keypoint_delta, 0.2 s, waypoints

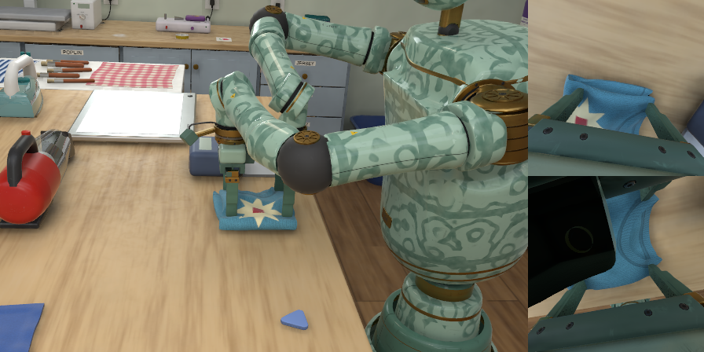R 70 524 1111, 0 100 -1, -10 1 99, 110. L -37 523 1099, 1 100 0, -11 0 99, 110. Base. Camera 1433, 2 40 92, 100 -6 0

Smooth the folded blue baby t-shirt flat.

R500489499500501495499501504 L499490500 B500500500
